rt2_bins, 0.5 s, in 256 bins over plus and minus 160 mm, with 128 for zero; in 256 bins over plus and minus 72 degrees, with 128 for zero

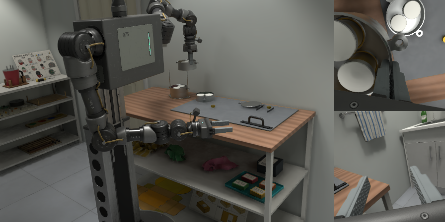R 475 137 932, 80 61 0, 61 -80 0, 64. L -86 747 1064, 1 0 -100, 85 -52 1, 3. Base. Camera 1044 -1014 1438, -58 75 -32, 80 59 -7

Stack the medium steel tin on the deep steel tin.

0 128 128 128 128 128 128 107 60 148 117 128 129 126 255 128 128 128
